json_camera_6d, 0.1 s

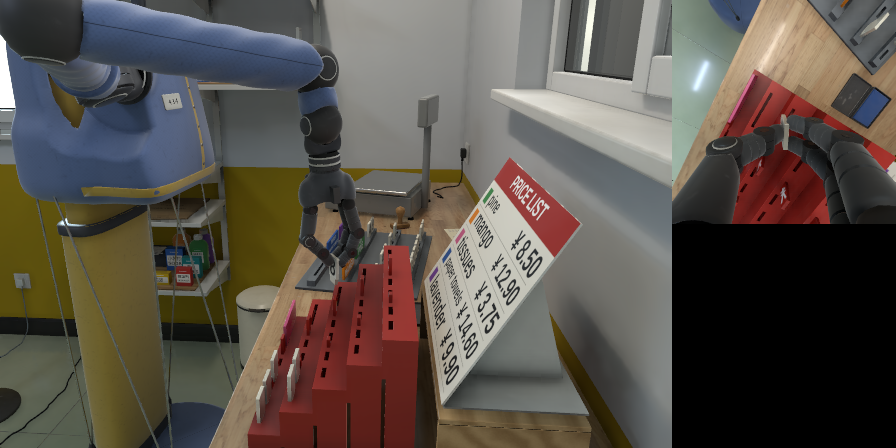R -7 63 1108, 7 94 33, 92 -20 35, 0, tips 0 -10 176, 15 12 178, -15 13 177. Base. Camera 586, -1 -95 -30
{"arm": {"position": [-0.007, 0.063, 1.108], "rotation": [-0.390, -0.282, 0.877, 0.918, -0.196, 0.345], "gripper": 0.000, "thumb": [0.000, -0.010, 0.176], "index": [0.015, 0.012, 0.178], "middle": [-0.015, 0.013, 0.177]}, "base": [0.000, 0.000, 0.000]}

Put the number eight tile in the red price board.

{"arm": {"position": [-0.021, 0.078, 1.065], "rotation": [-0.243, -0.293, 0.925, 0.967, -0.144, 0.208], "gripper": 0.000, "thumb": [0.000, 0.015, 0.163], "index": [0.015, -0.008, 0.168], "middle": [-0.015, -0.006, 0.169]}, "base": [0.000, 0.000, 0.000]}
